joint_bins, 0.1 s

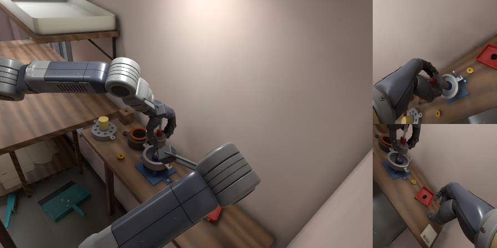R joints 21 37 -4 82 26 -89 -34, 578 -284 153, 0 0 -100, 92 40 0, 23, tips 15 21 124, 15 73 125, 7 44 74, -10 40 66, -21 39 60. L joints -5 60 -54 59 17 -76 51, 629 -45 149, 0 0 -100, -100 0 0, 36, tips 15 -20 124, 23 -72 125, 6 -72 125, -10 -42 56, -22 -42 51. Torso joints 650. Base. Camera 268 -427 587, 63 51 -59, 70 -70 16

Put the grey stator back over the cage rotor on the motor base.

128 128 128 128 128 128 128 61 128 128 128 128 128 128 128 128 128 128 128 128 128 128 128 128 125 127 126 126 132 129 56 129 118 122 127 133 126 127 132 126 128 128 128 128 128 128 128 128 128 128
